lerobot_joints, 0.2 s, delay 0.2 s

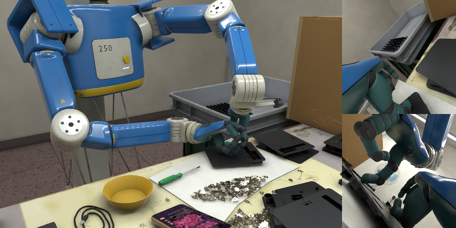R joints 38 17 -67 88 -59 -68 94, 635 50 792, 87 1 -49, 48 8 87, 0, tips 20 39 103, 18 62 108, 6 34 76. L joints 95 25 -116 63 -59 98 8, 559 151 778, 1 10 -99, 79 -61 -6, 34, tips 15 -10 115, 15 -84 116, 6 -34 76. Torso joints 502. Base. Camera 1022 -606 1155, -67 66 -33, 70 71 0
{"right_j1.pos": 37.9, "right_j2.pos": 17.2, "right_j3.pos": -66.9, "right_j4.pos": 87.9, "right_j5.pos": -59.2, "right_j6.pos": -68.0, "right_j7.pos": 93.7, "right_grip.pos": 0, "right_thumb_x.pos": 20.3, "right_thumb_y.pos": 38.6, "right_thumb_z.pos": 103.0, "right_index_x.pos": 17.8, "right_index_y.pos": 61.9, "right_index_z.pos": 107.8, "right_middle_x.pos": 5.8, "right_middle_y.pos": 34.0, "right_middle_z.pos": 76.1, "left_j1.pos": 95.5, "left_j2.pos": 25.4, "left_j3.pos": -116.3, "left_j4.pos": 62.6, "left_j5.pos": -59.4, "left_j6.pos": 97.9, "left_j7.pos": 8.1, "left_grip.pos": 36, "left_thumb_x.pos": 15.0, "left_thumb_y.pos": -9.9, "left_thumb_z.pos": 114.7, "left_index_x.pos": 15.0, "left_index_y.pos": -84.0, "left_index_z.pos": 115.7, "left_middle_x.pos": 6.0, "left_middle_y.pos": -34.4, "left_middle_z.pos": 75.8, "t1.pos": 501.6, "forward.pos": 0.0, "left.pos": 0.0, "turn_left.pos": 0.0}

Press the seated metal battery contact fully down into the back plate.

{"right_j1.pos": 37.9, "right_j2.pos": 17.1, "right_j3.pos": -67.0, "right_j4.pos": 87.7, "right_j5.pos": -59.2, "right_j6.pos": -68.0, "right_j7.pos": 93.8, "right_grip.pos": 0, "right_thumb_x.pos": 21.1, "right_thumb_y.pos": 38.2, "right_thumb_z.pos": 103.4, "right_index_x.pos": 17.6, "right_index_y.pos": 61.5, "right_index_z.pos": 107.7, "right_middle_x.pos": 5.8, "right_middle_y.pos": 34.7, "right_middle_z.pos": 75.2, "left_j1.pos": 95.4, "left_j2.pos": 25.3, "left_j3.pos": -116.3, "left_j4.pos": 62.4, "left_j5.pos": -59.5, "left_j6.pos": 98.0, "left_j7.pos": 8.0, "left_grip.pos": 36, "left_thumb_x.pos": 15.0, "left_thumb_y.pos": -9.2, "left_thumb_z.pos": 114.3, "left_index_x.pos": 14.8, "left_index_y.pos": -84.1, "left_index_z.pos": 115.4, "left_middle_x.pos": 5.9, "left_middle_y.pos": -35.1, "left_middle_z.pos": 74.9, "t1.pos": 501.6, "forward.pos": 0.0, "left.pos": 0.1, "turn_left.pos": 0.0}
